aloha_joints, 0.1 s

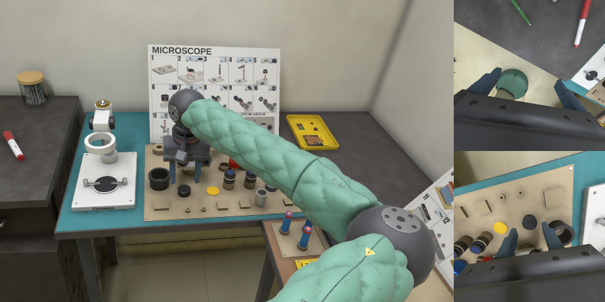R joints 88 48 -91 95 88 -87 -147, 837 -284 54, 0 0 -100, -24 97 0, 50. L joints 90 53 -71 117 -82 106 -86, 671 237 255, 0 0 -100, 50 -87 0, 110. Torso joints 561. Camera 117 -381 680, 81 0 -59, 7 -99 10
[1.575, 0.927, -1.246, 2.036, -1.427, 1.855, -1.493, 1.00, 1.539, 0.843, -1.596, 1.658, 1.539, -1.514, -2.563, 0.46, 0.561]

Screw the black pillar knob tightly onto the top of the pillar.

[1.575, 0.927, -1.246, 2.037, -1.428, 1.855, -1.493, 1.00, 1.525, 0.843, -1.598, 1.658, 1.528, -1.502, -2.561, 0.46, 0.561]
